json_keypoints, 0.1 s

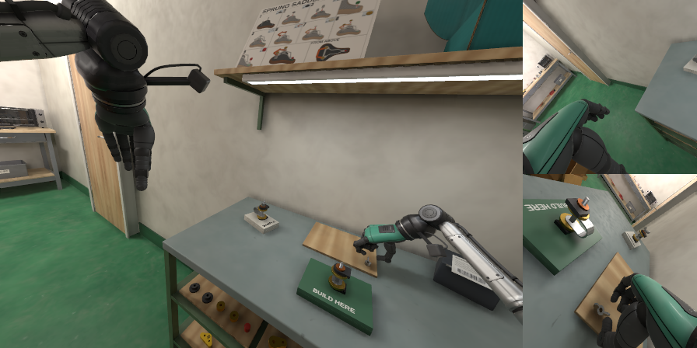R 376 -636 897, 11 -17 -98, 84 55 0, 15, tips 17 25 106, 17 68 108, 6 43 74, -10 40 66, -21 39 59. L 563 -28 1164, 0 0 -100, -100 0 0, 96, tips 15 12 123, 21 -106 124, 4 -106 125, -13 -107 122, -28 -104 102. Base. Camera 173 -49 1279, 81 -52 -27, -51 -85 10
{"right": {"points": [362.4, -615.1, 1014.0, 360.7, -645.6, 896.6, 390.3, -626.3, 896.5], "thumb": [17.1, 25.3, 106.1], "index": [17.1, 67.9, 107.5], "middle": [6.4, 43.4, 74.1], "ring": [-10.0, 40.2, 65.7], "little": [-21.2, 39.5, 59.3]}, "left": {"points": [563.5, -28.4, 1284.1, 505.4, -28.4, 1164.1, 621.4, -28.3, 1164.0], "thumb": [15.1, 12.0, 123.1], "index": [21.1, -105.7, 124.2], "middle": [4.0, -106.2, 125.3], "ring": [-12.5, -106.9, 121.6], "little": [-28.1, -104.4, 102.2]}, "base": [0.0, 0.0, 0.000]}

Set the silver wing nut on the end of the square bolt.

{"right": {"points": [362.5, -614.8, 1013.5, 361.2, -645.7, 896.2, 390.3, -626.6, 896.1], "thumb": [17.2, 25.3, 106.1], "index": [17.0, 67.7, 107.5], "middle": [6.4, 43.4, 73.4], "ring": [-10.1, 40.2, 65.9], "little": [-21.0, 39.5, 58.9]}, "left": {"points": [563.3, -27.9, 1284.3, 505.2, -27.9, 1164.3, 621.2, -27.8, 1164.2]}, "base": [0.0, -0.1, 0.000]}
